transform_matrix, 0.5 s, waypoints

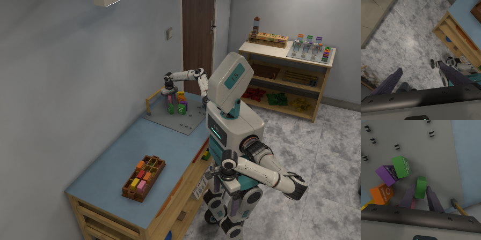R 106 -784 79, 0 0 -100, 99 12 0, 38. L 330 399 376, 0 0 -100, 0 -100 0, 128. Base. Camera 830 1096 1481, -31 -73 -61, -91 41 -2
right matrix: -0.119 0.993 0.000 0.106 0.993 0.119 0.002 -0.784 0.002 0.000 -1.000 0.079; gripper: 0.038
left matrix: 1.000 0.001 0.000 0.330 0.001 -1.000 -0.001 0.399 0.000 0.001 -1.000 0.376; gripper: 0.128
base: 0.000 0.000 0.000

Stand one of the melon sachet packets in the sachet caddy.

right matrix: -0.119 0.993 0.000 0.106 0.993 0.119 0.001 -0.784 0.001 0.000 -1.000 0.075; gripper: 0.032
